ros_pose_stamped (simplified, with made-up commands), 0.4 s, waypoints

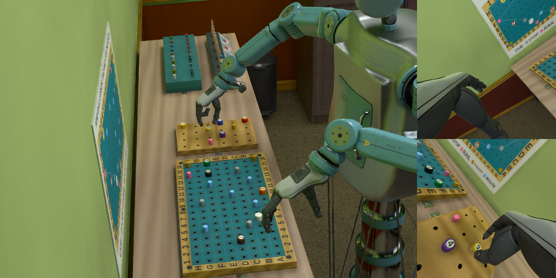R 380 -607 62, 6 1 -100, 99 9 6, 19, tips 15 23 125, 15 70 126, 6 44 74. L 416 344 328, 0 0 -100, -100 0 0, 96, tips 15 12 123, 21 -106 124, 4 -106 125. Base. Camera 815 1382 1189, -18 -84 -51, -97 25 -6
right_pose: {position: {x: 0.3795, y: -0.6075, z: 0.0623}, orientation: {x: 0.674, y: 0.738, z: 0.022, w: 0.020}}
right_gripper: {position: 0.0191}
right_thumb: {thumb_x: 0.0152, thumb_y: 0.0228, thumb_z: 0.1247}
right_index: {index_x: 0.0155, index_y: 0.0702, index_z: 0.1255}
right_middle: {middle_x: 0.0061, middle_y: 0.0436, middle_z: 0.0738}
left_pose: {position: {x: 0.4163, y: 0.3436, z: 0.3278}, orientation: {x: 0.708, y: -0.707, z: 0.000, w: 0.000}}
left_gripper: {position: 0.0960}
left_thumb: {thumb_x: 0.0152, thumb_y: 0.0120, thumb_z: 0.1231}
left_index: {index_x: 0.0212, index_y: -0.1057, index_z: 0.1242}
left_middle: {middle_x: 0.0041, middle_y: -0.1062, middle_z: 0.1253}
base: {forward: 0.0000, left: 0.0000, turn_left: 0.000}

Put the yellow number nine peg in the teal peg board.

right_pose: {position: {x: 0.3788, y: -0.6080, z: 0.0596}, orientation: {x: 0.676, y: 0.737, z: 0.021, w: 0.021}}
right_gripper: {position: 0.0155}
right_thumb: {thumb_x: 0.0152, thumb_y: 0.0268, thumb_z: 0.1247}
right_index: {index_x: 0.0155, index_y: 0.0672, index_z: 0.1255}
right_middle: {middle_x: 0.0065, middle_y: 0.0436, middle_z: 0.0737}
left_pose: {position: {x: 0.4162, y: 0.3438, z: 0.3277}, orientation: {x: 0.708, y: -0.707, z: 0.000, w: 0.000}}
base: {forward: -0.0002, left: -0.0004, turn_left: 0.000}
